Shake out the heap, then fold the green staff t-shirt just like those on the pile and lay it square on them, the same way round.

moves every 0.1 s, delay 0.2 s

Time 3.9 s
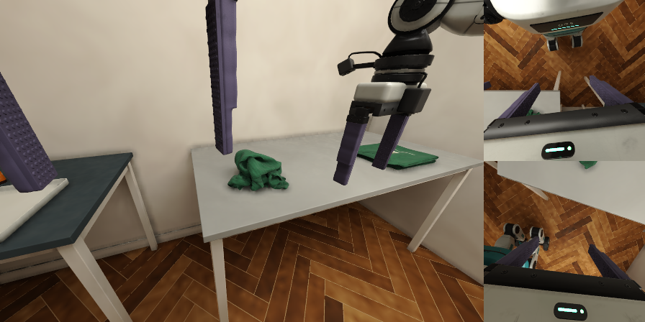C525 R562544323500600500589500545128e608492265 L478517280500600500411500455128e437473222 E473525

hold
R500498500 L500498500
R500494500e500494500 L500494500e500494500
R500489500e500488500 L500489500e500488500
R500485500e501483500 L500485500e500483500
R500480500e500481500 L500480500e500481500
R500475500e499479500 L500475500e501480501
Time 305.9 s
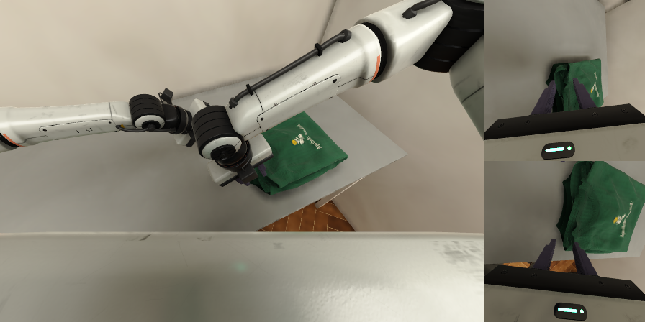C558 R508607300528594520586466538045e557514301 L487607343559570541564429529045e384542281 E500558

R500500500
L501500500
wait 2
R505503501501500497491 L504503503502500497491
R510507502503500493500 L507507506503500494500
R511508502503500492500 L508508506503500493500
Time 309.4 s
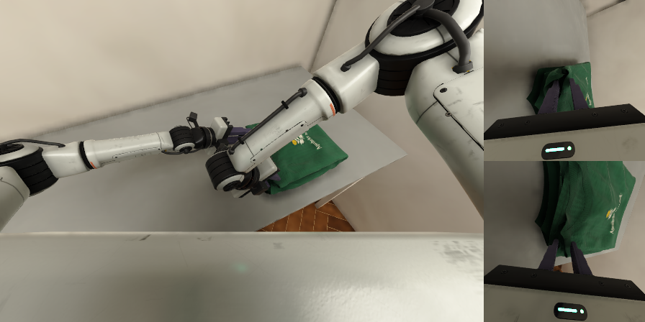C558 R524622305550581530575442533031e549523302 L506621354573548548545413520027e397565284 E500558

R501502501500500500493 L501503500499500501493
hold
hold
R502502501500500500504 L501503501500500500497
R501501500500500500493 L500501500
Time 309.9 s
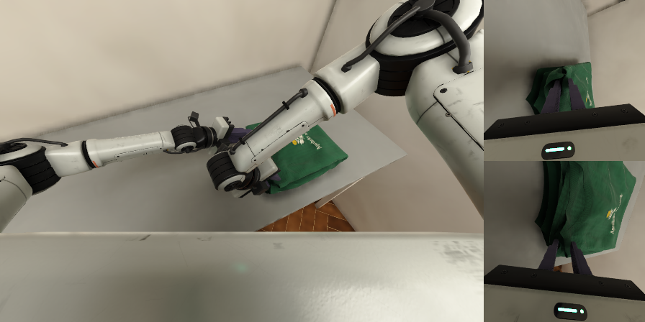C558 R524622305549582530575442533024e549523302 L506621354573549548545413520020e397564284 E500558

L500500500
hold
R501500500500500499504
Re496496499
R500500500500500500491
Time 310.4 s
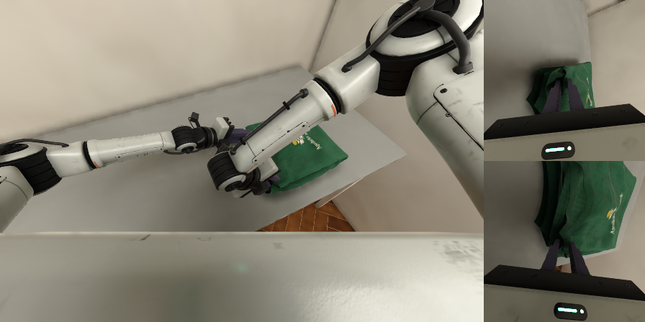C558 R524622305550581530574442533017e549523302 L506621354573549548545413520017e397565284 E500558

R499500500500500501491
R500500501500500500497
R500500501
hold
R500500500500500500510
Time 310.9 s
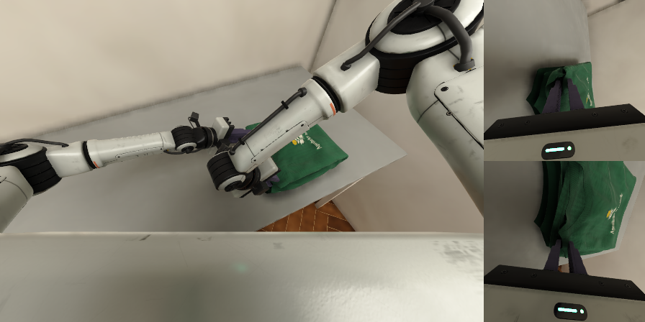C558 R524622305550581530574442533007e548522302 L506621354573549548545413520017e397565284 E500558

hold
R500500500500500500494 L500500500500500500493
hold
R500500500500500500494
L500500500500500500497
R500500500500500500497
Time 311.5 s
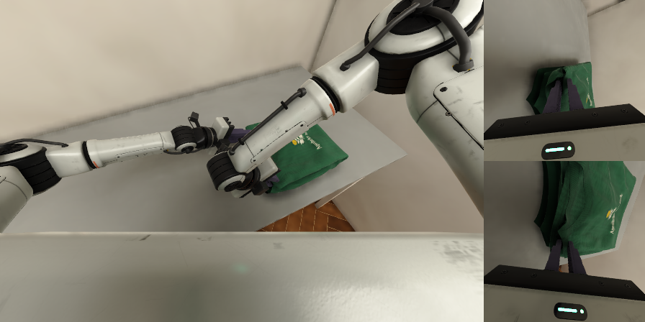C558 R524622305550581530574442533012e548522302 L506621354573549548545413520010e397565284 E500558

L500500500500500500497
R500500500500500500497
R500500500500500500497
R500500500500500500497
hold
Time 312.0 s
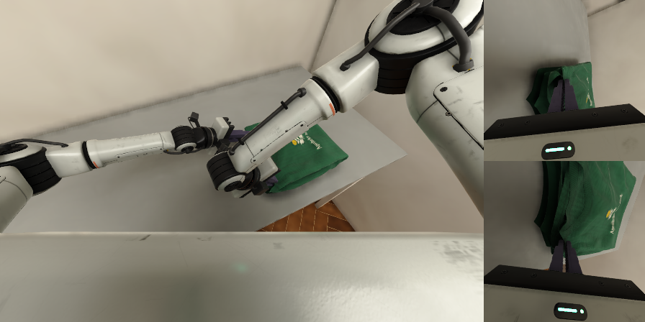C558 R524622305550581530574442533006e548522302 L506621354573549548545413520004e397565284 E500558

L501500501500500500504
hold
L500500500
R500501500500500500504
hold
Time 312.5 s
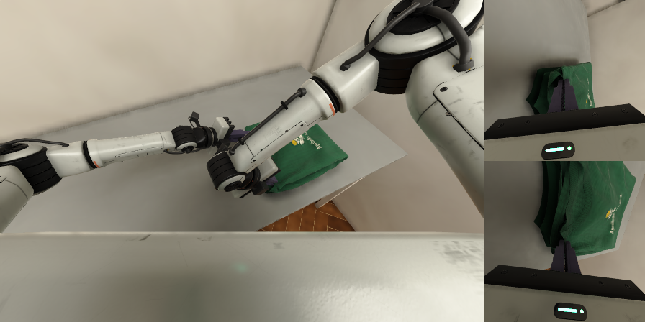C558 R524622305550581530574442533003e548522302 L507621354573549548545413520004e397565284 E500558

hold
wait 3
R498497499 L498498499
R496494498500500501500 L495496498
R494493497 L494494497
R495493497 L494494497
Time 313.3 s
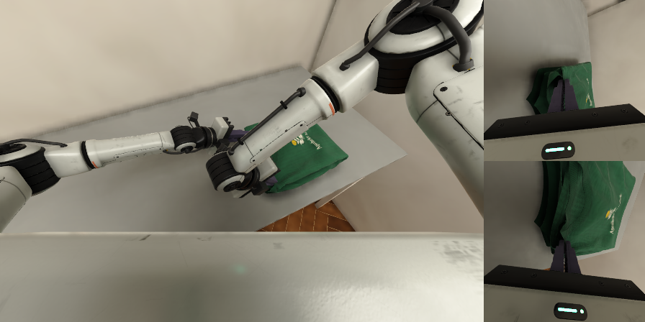C558 R523621304549581530575442533004e548521301 L505620354573549548545413520004e396564283 E500558

R495493497499500500500 L494494498
R495494497 L495495498
L497497498
hold
R500500500 L500500500
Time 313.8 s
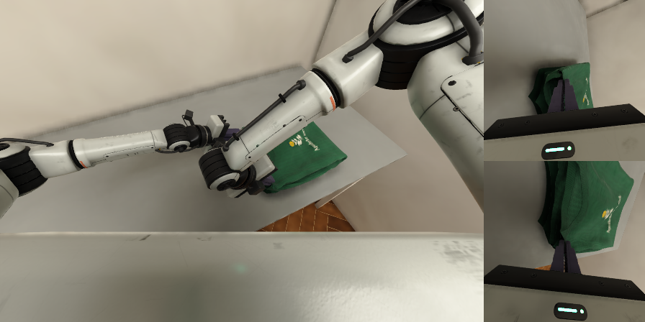C558 R521618303549582530575443534004e547520301 L503618352573549548545413520004e393562282 E500558

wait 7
R500500500500500500522 L500500500499500500522
hold
hold
hold
hold
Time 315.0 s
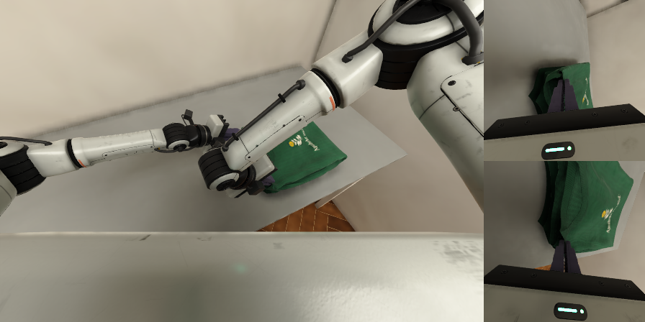C558 R521618303549582530575443533004e547520301 L503618352573550547545413521004e393561282 E500558

hold
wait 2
R499499499 L498499499
R496497498500500501500 L494498497
R493495497 L491497495
R492494497499500501500 L491497494
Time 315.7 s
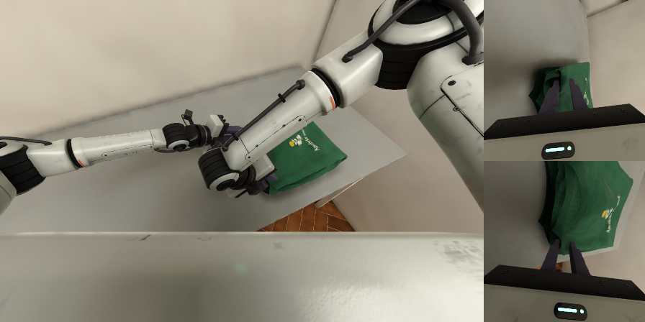C558 R521618303549582529575443534026e547520301 L502617352573550548546413521026e392561282 E500558

R492495497499500502500 L490498494
R493495497 L490498494e492492496
R493495498500501501503 L491497493500501500503
R491494502499501502500 L493495489499502500500
R490494506499500502500 L494496486498502501500
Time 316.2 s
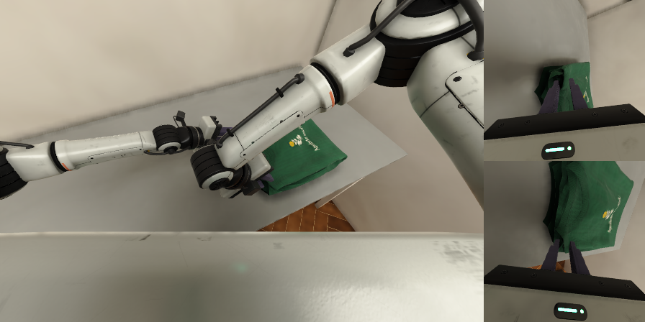C558 R517615301547584529577445534026e545519301 L496616349573550548546413521026e387558279 E500558

R490494507499500502500 L495494487498503501500
R490494507499500502500 L495495486498503501500
R490494507499500502500 L495495486498503501500
R492495505499500502500 L496496488498502500500
R496497503 L498497494499501500500
